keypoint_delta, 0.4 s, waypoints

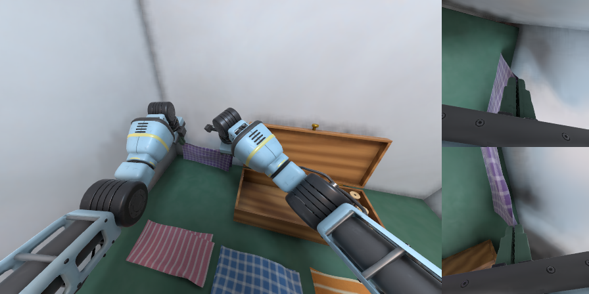R 42 414 498, 11 91 40, 23 -41 88, 2. L -183 410 565, 11 91 40, 24 -41 88, 2. Base. Head 0 38. Camera 553, 0 62 79, 100 0 0

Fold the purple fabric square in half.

L500500500499500500499500500 B499500500 E499500
